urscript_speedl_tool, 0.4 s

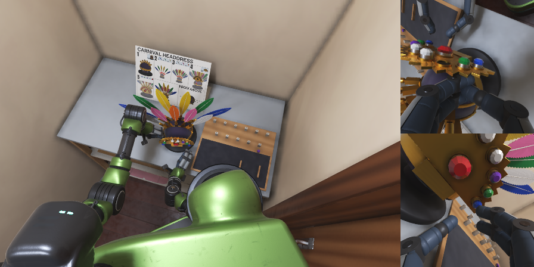R -68 1133 414, 37 1 93, 44 -88 -16, 24, tips 0 -22 146, 12 20 147, -12 20 146. L -193 1078 484, 58 82 3, -81 58 -8, 0, tips 0 0 138, 12 1 144, -12 1 144. Base. Camera 2022, 0 91 42, 100 0 0

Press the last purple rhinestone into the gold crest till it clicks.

speedl(in_tool([-0.163, 0.082, 0.126, 0.15, -1.15, 0.52]), a=5) # right
rq_move(205) # right
set_thumb([0.000, 0.000, 0.000]) # right
set_index([0.000, 0.000, 0.000]) # right
set_middle([0.000, 0.000, 0.000]) # right
speedl(in_tool([0.000, 0.001, -0.001, 0.00, 0.00, 0.00]), a=5) # left
rq_move(255) # left
set_thumb([0.000, 0.045, 0.021]) # left
set_index([0.000, -0.040, 0.020]) # left
set_middle([0.000, -0.037, 0.020]) # left
set_base([0.000, 0.000, 0.000])
